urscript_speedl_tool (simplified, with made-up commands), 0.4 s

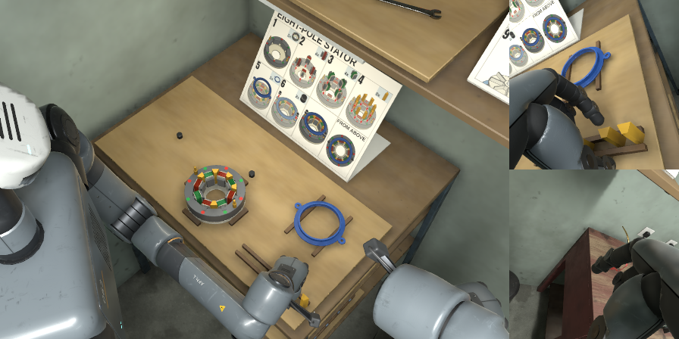R 252 706 239, 0 100 0, 95 0 31, 71, tips 17 -13 122, 29 105 124, 6 44 75, -13 40 67. L 75 1103 450, 0 100 -1, -38 -1 -93, 21, tips 17 -20 124, 26 -72 125, 6 -44 75, -13 -41 66. Base. Camera 1200, 0 82 57, 100 1 0

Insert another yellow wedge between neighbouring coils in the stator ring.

right: speedl(in_tool([0.000, 0.000, 0.000, 0.00, 0.00, 0.00]), a=5)
right: rq_move(67)
right: set_thumb([0.000, 0.000, 0.000])
right: set_index([0.000, 0.000, 0.000])
right: set_middle([0.000, 0.000, 0.000])
right: set_ring([0.000, 0.000, 0.000])
left: speedl(in_tool([0.037, -0.020, 0.018, 0.00, 0.00, 0.02]), a=5)
left: rq_move(212)
left: set_thumb([-0.001, -0.012, 0.000])
left: set_index([-0.001, 0.014, 0.000])
left: set_middle([0.000, 0.000, 0.000])
left: set_ring([0.000, 0.000, 0.000])
set_base([0.000, 0.000, 0.000])
